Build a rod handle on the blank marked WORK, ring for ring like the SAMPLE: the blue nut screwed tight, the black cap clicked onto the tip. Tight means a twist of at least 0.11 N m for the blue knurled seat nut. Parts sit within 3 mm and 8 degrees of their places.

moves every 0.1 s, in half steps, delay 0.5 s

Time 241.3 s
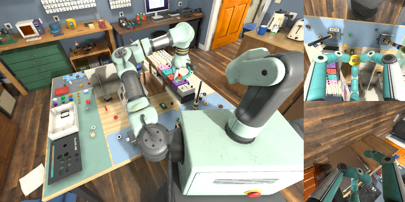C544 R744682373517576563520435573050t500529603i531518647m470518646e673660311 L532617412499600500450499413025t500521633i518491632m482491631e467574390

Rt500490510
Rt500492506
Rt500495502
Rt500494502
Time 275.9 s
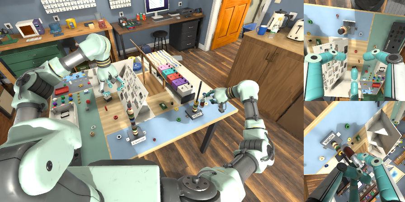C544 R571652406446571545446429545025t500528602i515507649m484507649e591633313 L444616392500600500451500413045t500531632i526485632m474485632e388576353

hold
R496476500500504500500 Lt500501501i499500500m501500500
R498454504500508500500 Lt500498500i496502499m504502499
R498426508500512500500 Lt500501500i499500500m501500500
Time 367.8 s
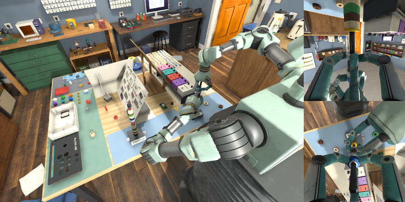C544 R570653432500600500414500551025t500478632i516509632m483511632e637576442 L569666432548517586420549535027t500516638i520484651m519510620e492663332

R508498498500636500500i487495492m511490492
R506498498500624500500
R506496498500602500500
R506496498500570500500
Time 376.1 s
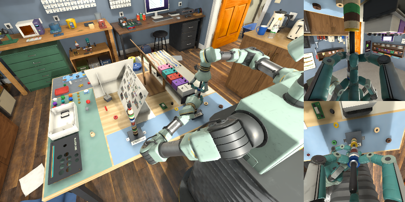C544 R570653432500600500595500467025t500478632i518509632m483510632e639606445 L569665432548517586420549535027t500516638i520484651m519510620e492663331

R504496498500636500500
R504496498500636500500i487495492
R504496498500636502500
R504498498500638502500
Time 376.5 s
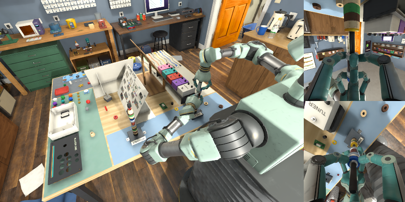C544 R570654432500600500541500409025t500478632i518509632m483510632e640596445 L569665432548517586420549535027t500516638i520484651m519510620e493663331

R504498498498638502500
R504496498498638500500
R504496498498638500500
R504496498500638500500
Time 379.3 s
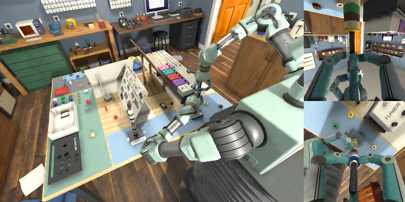C544 R570654432500600500586500551025t500478632i517510632m483510632e627552429 L569665432548517586420549535027t500516638i520484651m519510620e492663331

Rm496502500
hold
Rt500500501
hold
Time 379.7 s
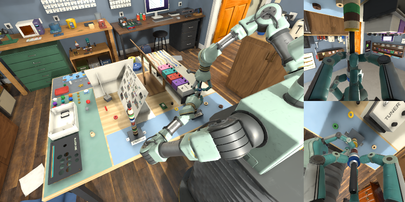C544 R570654432500600500586500551032t500474632i520512632m480512633e627551429 L569665432548517586420549535027t500516638i520483651m519510620e492663331

hold
R504496498500498502500
R504496498500478502500
R504498498500452502500
R504498498500416500500
R502498498500388500500
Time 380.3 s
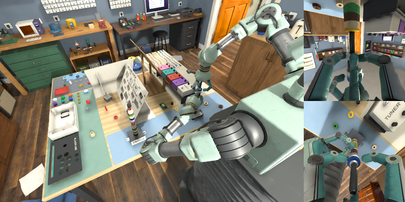C544 R570654432500600500586500551040t500472633i524514632m476514632e627552429 L569665432548517586420549535027t500516638i520483651m519510620e492663331

R502498500502372500500
R502498500502366502500
R502498498500364502500
R504498498500362500500
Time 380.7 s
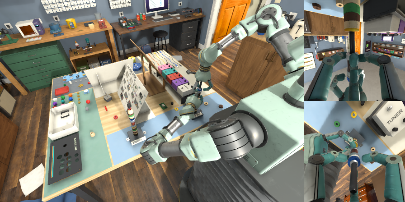C544 R570654432500600499572501570040t500472633i524514632m476514632e629554431 L569665432548517586420549535027t500516638i520484651m519510620e492663332

R504498498500362500500
R504498498500364500500
R504498498500364500500
R504498496500364502500
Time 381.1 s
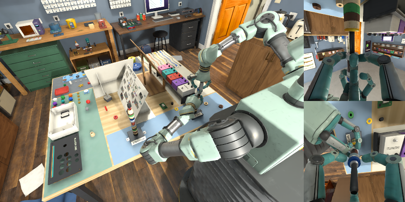C544 R570654432500600500512500599040t500472633i524514632m476514632e632561435 L569665432548517586420549535027t500516638i520483651m519510620e492663331

R504498496500362502500
R504498496500362502500
R504498498502362500500
R504498498502364500500e505560512
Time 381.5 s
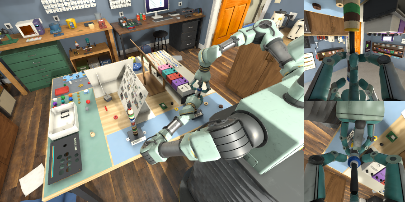C544 R570654432500600500428500570040t500472633i524514632m476514632e637572441 L569665432548517586420549535027t500516638i520484651m519510620e492663331

R504496498502364500500
R506498498500364500500
R506496498500362500500
R506498498500362500500
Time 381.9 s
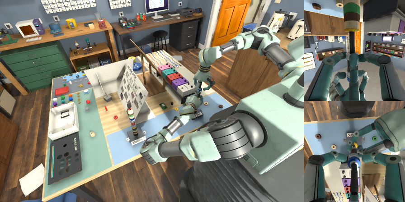C544 R570654432500600499400500505040t500472633i524514632m476514632e638579443 L569665432548517586420549535027t500516638i520484651m519510620e492663331

R504498498500362502500
R504498498500364502500e498558504
R504498500500364502500
R506498500502364500500
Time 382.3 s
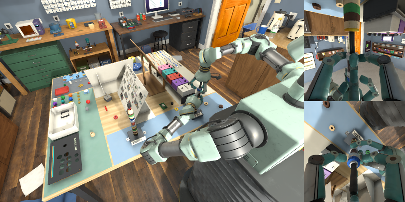C544 R570654432500600500428500431040t500472633i524514632m476514632e639588445 L569665432548517586420549535027t500516638i520484651m519510620e492663332

R504498500502362500500e490556497
R504498500502362500500
R504498500500362500500
R504496500500364500500
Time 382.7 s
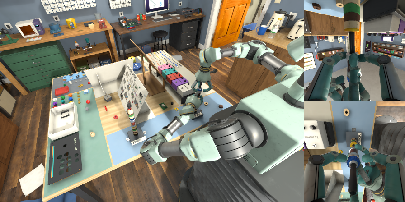C544 R570654432500600499501499400040t500472633i524514632m476514632e640597445 L569665432548517586420549535027t500516638i520484651m519510620e492663332

R504496500500364502500e487554491
R502498500500364502500e492544493
R502498500500362502500e492528495
R502498500502366500500
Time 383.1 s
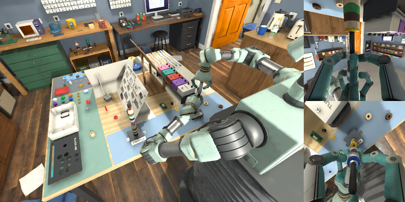C544 R571654432500600500574500433040t500472633i524514632m476514633e639606445 L569666432548517586420549535027t500516638i520483651m519510620e492663332

R502498498502384500500
R504498498500410500500
R504498498500446500500
hold
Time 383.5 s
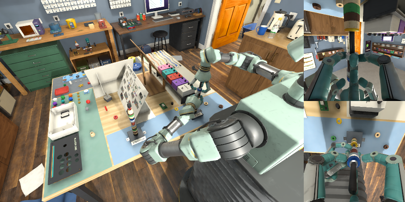C544 R570654432500600499598500518040t500472633i524514632m476514633e637615444 L569665432548517586420549535027t500516638i520484651m519510620e492663332

hold
hold
hold
Rt500506500i496498500m504498500
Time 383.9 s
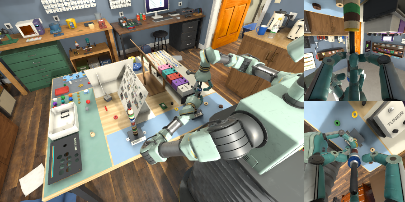C544 R570654432500600500574500567040t500472633i524514632m476514633e636617443 L569665432548517586420549535027t500516638i520484651m519510620e492663332

hold
Ri496498500m504498500
Rt500503500i496498500m504498500
Rt500498499i496498500m504498500
Ri496497500m504497500
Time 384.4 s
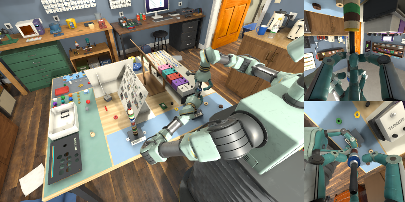C544 R570654432500600500570500571038t500474633i523514632m477513633e636618443 L569665432548517586420549535027t500516638i520484651m519510620e492663332

Rt500503498i496497498m504498498
Rt500511495i487493491m513493491
Rt500518490i479489483m521488482
Rt500518489i477487481m523487480
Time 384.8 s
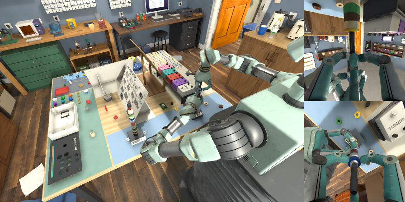C544 R570654432500600500570500571028t500478633i519511632m481511633e636618443 L569665432548517586420549535027t500516638i520484651m519510620e492663332

R504496498500512500500i478487481
R506496498500534500500
R506496498500566500500
R506496498500598500500
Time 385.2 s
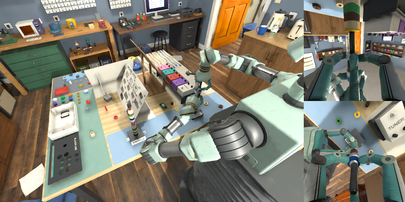C544 R570654432500600500570500571025t500478632i517510632m482510632e636618443 L569665432548517586420549535027t500516638i520484651m519510620e492663332

R506496498500622500500
R506496498500634500500e510458507
R506496496500638500500
R506496496500638500500
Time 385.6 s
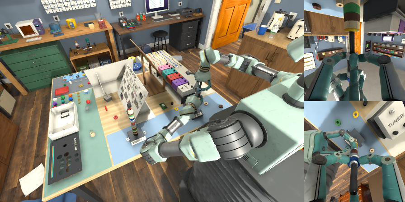C544 R570654432500600500578500563025t500479632i516510632m482509632e636617443 L569665432548517586420549535027t500516638i520483651m519510620e492663332

R506496496500638500500
R504496496500638500500
R504496496500638500500i480486482m524489480e498452500
R504496496500638500500
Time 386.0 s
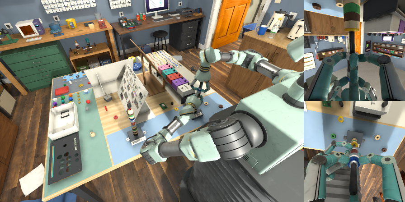C544 R570654432500600499600500497025t500479632i516510632m482509632e638610445 L569665432548517586420549535027t500516638i520484651m519510620e492663332

R504496496500638500500
R504496498500636500500
R504496498498636500500
R504496498498636500500e494456494
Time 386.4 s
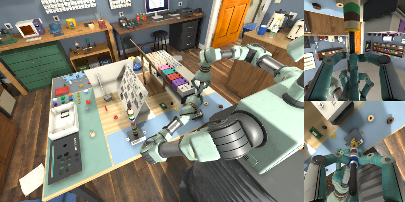C544 R570654432500600500566500425025t500479632i516511632m482509632e640601445 L569665432548517586420549535027t500516638i520484651m519510620e492663332

R502496498498638500500
R502496498500638500500
R502496498500638500500
R504496498500638500500
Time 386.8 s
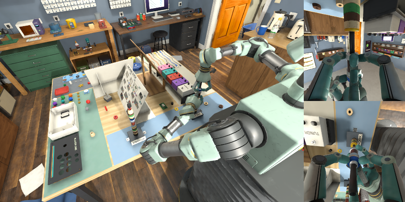C544 R570654432500600500481500402025t500479632i516510632m482509632e640590445 L569665432548517586420549535027t500516638i520484651m519510620e492664332

R504496498498638500500
R504496500500638500500t500517488m525490480
R504496500500636500500e487460487
R504496500500636502500
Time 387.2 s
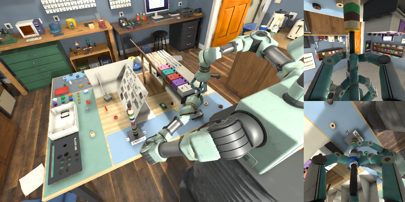C544 R570654432500600500421500439025t500479632i516511632m482509632e639584444 L569665432548517586420549535027t500516638i520484651m519510620e492663332

R504496500500636502500
R504496500500638500500
R504496500500638500500
R504496500500638500500
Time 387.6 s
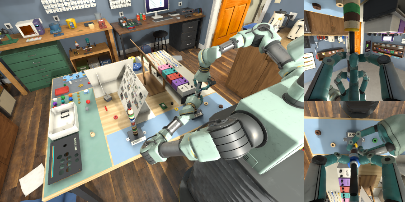C544 R570654432500600500401500516025t500479632i516511632m482510632e637575441 L569665432548517586420549535027t500516638i520484651m519510620e492663332

R506496500500638500500e483468481
R506496500500638500500e491486491
R506496500500636500500
R506496498500636500500e483474481
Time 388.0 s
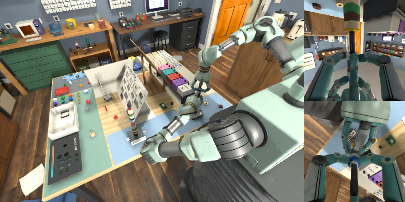C544 R570654432500600500444500583025t500479632i517511632m482510632e635567438 L569665432548517586420549535027t500516638i520484651m519510620e492663331

R506496498500624500500
R506496498500604500500
R506496498500572500500
R504496498500538500500
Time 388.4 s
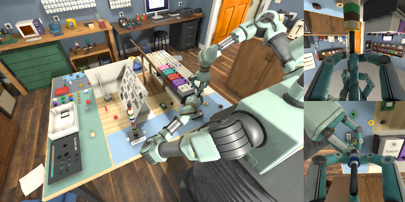C544 R570654432500600500532500595025t500479632i517510632m482510632e631559434 L569665432548517586420549535027t500516638i520483651m519510620e492663332

hold
hold
hold
Rt500513491i482490487m519491487
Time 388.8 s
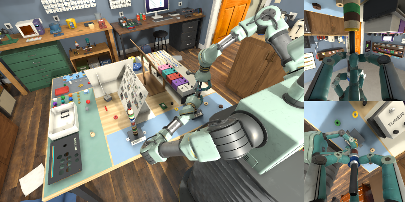C544 R570654432500600499583500556025t500479632i517510632m483510632e628553430 L569665432548517586420549535027t500516639i520484651m519510620e492663332

Rt500505497i493496496m507497496
Rt500499500i500500501m499500500
Rt500498500i502501500m498501500
Rt500496500i502502500m497501500
Rt500496500i503502500m497502500
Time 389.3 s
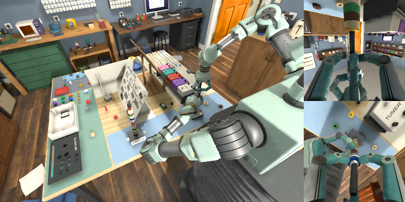C544 R570654432500600499586500551025t500479632i518510632m483511632e627552429 L569665432548517586420549535027t500516639i520484651m519510620e492663332

Rt500495500i505503500m495502500
Rt500497501i504502500
hold
hold
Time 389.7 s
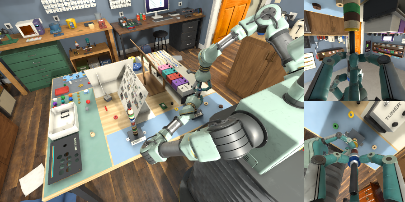C544 R570654432500600499586500551029t500477632i519511633m481512633e627552429 L569665432548517586420549535027t500516638i520484651m519510620e492663332

R504498498502498500500
R504498498502480500500
R504498498500456502500
R504498500500422502500
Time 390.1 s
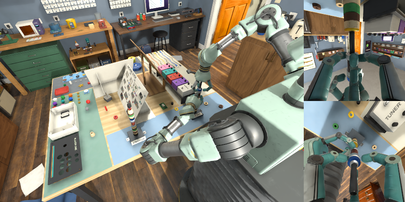C544 R570654432500600499586500551039t500472633i524514633m477514633e627552429 L569665432548517586420549535027t500516638i520484651m519510620e492663332

R504498500500396500500
R504498500500380500500
R502496498500376500500
R502498498500374502500
R502498498500372502500
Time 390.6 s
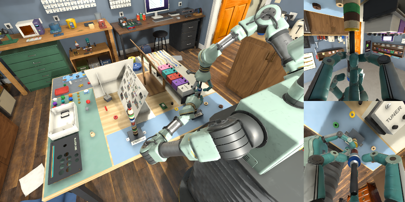C544 R570654432500600500580500559040t500472633i524514633m476514633e628553430 L569665432548517586420549535027t500516638i520484651m519510620e492663332

R504498498500372500500
R504498498502372500500
R502496498500374500500
R502498496500374502500
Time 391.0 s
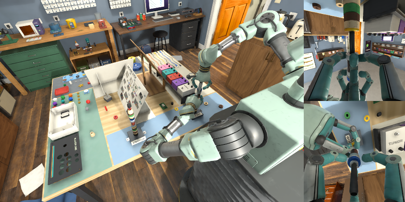C544 R570654432500600500518500598040t500472633i524514633m476514633e633563437 L569665432548517586420549535027t500516638i520484651m519510620e492663332

R502498496500374502500
R504498498500376500500
R506498498502394500500
R504498498500416500500
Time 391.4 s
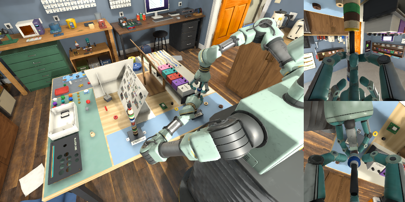C544 R570654432500600500453500589040t500472633i524514633m476514633e636570440 L569665432548517586420549535027t500516638i520484651m519510620e492663332

R504498498500450500500
R504496498500476500500
hold
hold
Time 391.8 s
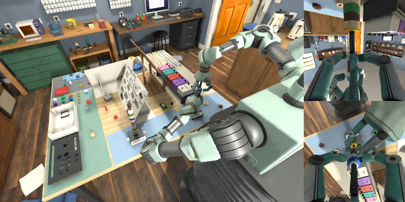C544 R570654432500600500406500533040t500472633i524514633m476514633e638578442 L569665432548517586420549535027t500516638i520484651m519510620e492663332

hold
Rt500506500i496498500m504498500
Rt500507500m504497500
Ri496497500m504497500
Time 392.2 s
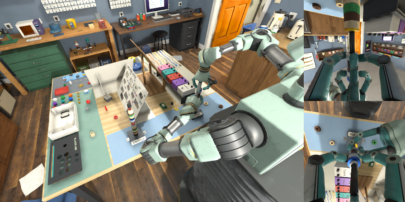C544 R570654432500600500400500495040t500472633i524514633m476514633e638582443 L569665432548517586420549535027t500516638i520484651m519510620e492663332

Rt500503500i496497500m504497500
Rt500498500i495497500m505498500
Ri495498500m500500499
Rt500503498i495498497m505497497
Rt500511494i487493490m514492490
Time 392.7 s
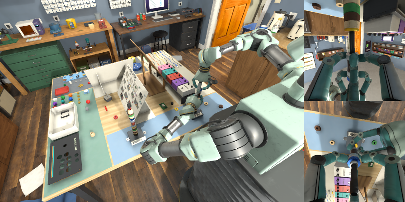C544 R570654432500600500400500495031t500477633i521512633m479512633e638581443 L569665432548517586420549535027t500516638i520484651m519510620e492663332

R504498498500504500500t500512493i486492489m516491489
R504498498500522500500t500512493i484492488m517491488
R504496498500548500500i483491488m518490488
R502496500500582500500t500514491i481490485m520489485
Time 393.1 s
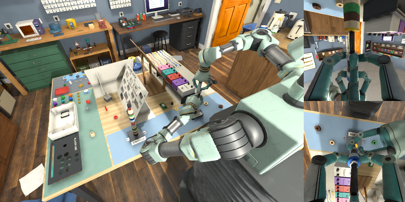C544 R570654432500600500400500495028t500476633i518510633m481511633e638581443 L569665432548517586420549535027t500516638i520484651m519510620e492663332

R502496500500610500500t500515490i479489483m522487483e489468491
R504496500500626500500t500517488i477488480m523486480
R504496500500632500500
R504496500500634500500 Lt500500499m501500501
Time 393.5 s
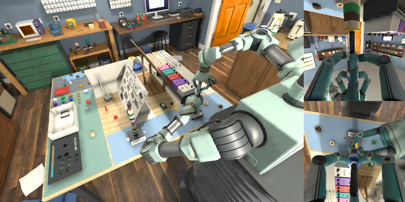C544 R570654432500600500400500498025t500479632i517509632m482510632e638581443 L569665432548517586420549535027t500516639i520484651m519510620e492663332

R504496500502636500500 Lt500498497m502501500
R504496500502636500500 Lt500498497m504502499
R504496500500636500500 L502498496t500494496m504502498
R504496500500636500500 Lt500490495
